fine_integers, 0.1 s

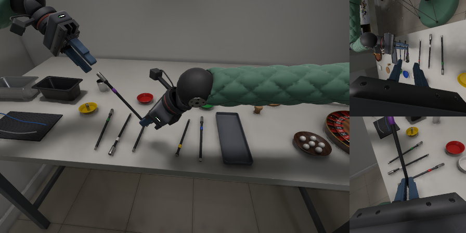R 534 210 97, 11 70 -71, 99 -15 0, 7. L 558 368 247, -11 -69 -71, 17 69 -70, 30. Camera 143 25 462, 75 18 -64, 24 -97 0
53401,21015,9655,-19130,-16377,-7929,698,55782,36775,24682,-3078,-28556,11765,2991

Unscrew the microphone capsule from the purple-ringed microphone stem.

53369,20981,9635,-19134,-16364,-7930,7,55734,36276,24262,-3066,-28556,11763,2691
